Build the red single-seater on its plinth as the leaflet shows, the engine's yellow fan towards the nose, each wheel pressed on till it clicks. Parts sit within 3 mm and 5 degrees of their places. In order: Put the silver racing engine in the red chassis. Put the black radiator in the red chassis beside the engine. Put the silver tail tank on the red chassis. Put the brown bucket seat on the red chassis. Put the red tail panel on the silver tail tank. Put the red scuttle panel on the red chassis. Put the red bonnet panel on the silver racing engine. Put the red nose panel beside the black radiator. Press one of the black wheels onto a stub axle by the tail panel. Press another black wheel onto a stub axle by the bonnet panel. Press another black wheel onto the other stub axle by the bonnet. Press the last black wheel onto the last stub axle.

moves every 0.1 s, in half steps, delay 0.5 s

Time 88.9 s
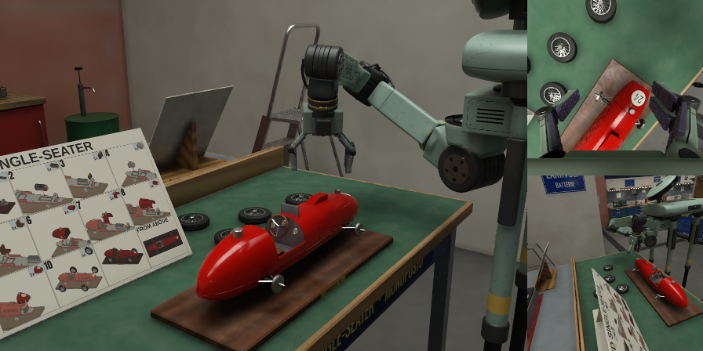C517 R531587549500597525600500502108e568546614

R476518523515464507500
R476518523515466507500
R475518520513466509500
R475518520512464510500e522514521
R474518522512464510500
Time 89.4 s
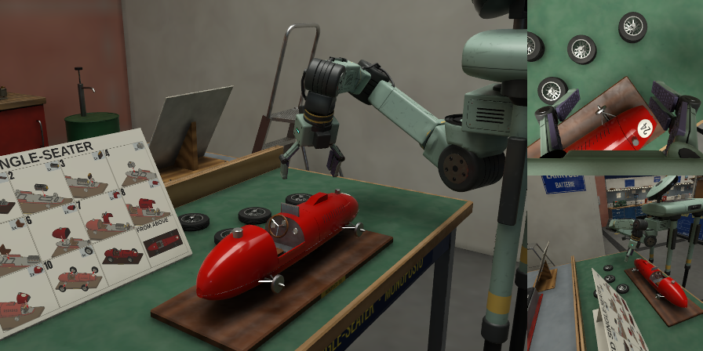C517 R525591555488592536595499532108e568547614

R474518522512464510500
R474518522511464512500
R474518522509464513500
R475518520509464513500
R475518520507466514500
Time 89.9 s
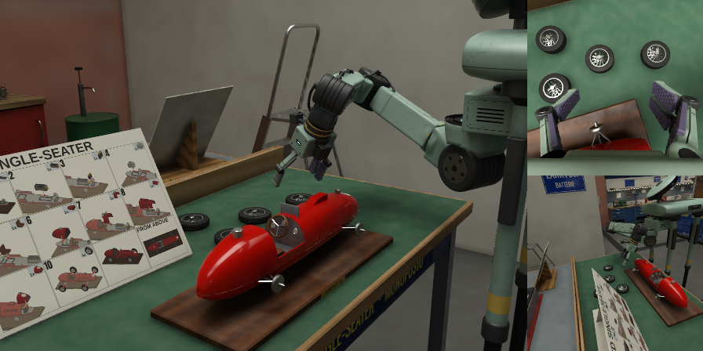C517 R518596561469586541579500561108e571552619

R475518520507466514500
R477518521507464514500
R475518520505464515500e570548535
R476518518502464516500e577552533
R475518520502464516500
